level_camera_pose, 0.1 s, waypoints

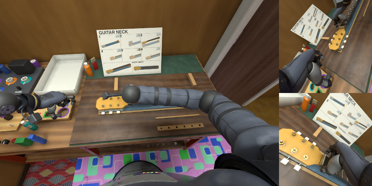R -57 565 366, -1 100 0, -8 0 100, 25, tips 15 19 125, 15 76 126, 6 44 74, -10 40 66, -21 39 59. L -339 498 264, 0 100 0, -51 0 -86, 36, tips 15 -12 112, 15 -82 113, 6 -44 74, -10 -40 66, -21 -39 59. Base. Head -9 54. Camera 1492, 0 81 59, 100 0 0
R486641341499600500492500600025t500500500i500500500m500500500r500500500l500500500 L415624316500600500449500414036t500500500i500500500m500500500r500500500l500500500 B500500500 E500500

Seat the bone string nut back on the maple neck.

R486641341499600500492499600010t500503499i500493499m500500498r500500498l500500499 Lt499500499l501500498 E504500
